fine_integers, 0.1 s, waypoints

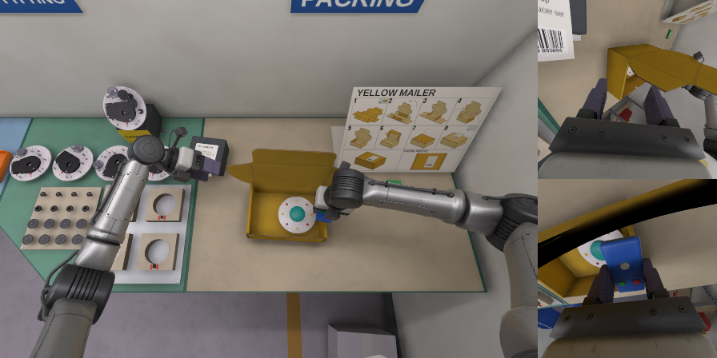R 366 -209 121, 2 7 -100, -36 -93 -7, 44. L 525 99 169, -19 -75 -64, -15 -62 77, 58. Base. Head -11 69. Camera 215 -11 834, 36 -7 -93, -20 -98 0
36642,-20905,12084,-30153,5642,-130,4424,52481,9891,16936,22512,-2760,-1304,5803,0,0,0,-1990,11985

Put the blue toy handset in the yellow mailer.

38733,-15114,11984,-30202,4836,-102,3836,52521,9883,16945,22659,-2712,-1302,5803,-28,-12,8,-2018,11972
